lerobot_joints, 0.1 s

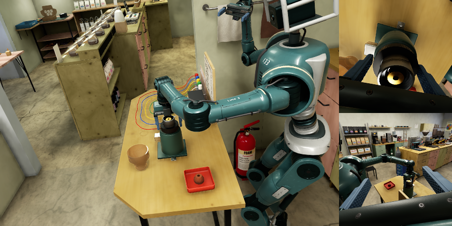R joints 51 44 23 117 -53 90 -16, 306 -244 521, 19 98 -7, 96 -18 21, 110. L joints 87 37 -88 87 -92 91 -16, 516 182 142, -1 0 -100, -91 -41 1, 92. Torso joints 405. Base. Camera 87 1086 798, 36 -78 -51, -93 -35 -12
{"right_j1.pos": 50.5, "right_j2.pos": 44.2, "right_j3.pos": 23.5, "right_j4.pos": 117.0, "right_j5.pos": -52.7, "right_j6.pos": 89.7, "right_j7.pos": -15.8, "right_grip.pos": 100, "left_j1.pos": 87.4, "left_j2.pos": 36.9, "left_j3.pos": -87.9, "left_j4.pos": 87.0, "left_j5.pos": -91.8, "left_j6.pos": 90.6, "left_j7.pos": -15.6, "left_grip.pos": 84, "t1.pos": 405.4, "forward.pos": 0.0, "left.pos": 0.0, "turn_left.pos": 0.0}

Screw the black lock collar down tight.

{"right_j1.pos": 51.3, "right_j2.pos": 44.5, "right_j3.pos": 23.0, "right_j4.pos": 116.6, "right_j5.pos": -52.6, "right_j6.pos": 89.6, "right_j7.pos": -15.6, "right_grip.pos": 100, "left_j1.pos": 88.8, "left_j2.pos": 37.2, "left_j3.pos": -89.5, "left_j4.pos": 87.6, "left_j5.pos": -91.0, "left_j6.pos": 89.7, "left_j7.pos": 10.8, "left_grip.pos": 84, "t1.pos": 402.2, "forward.pos": -0.2, "left.pos": -0.1, "turn_left.pos": 0.0}
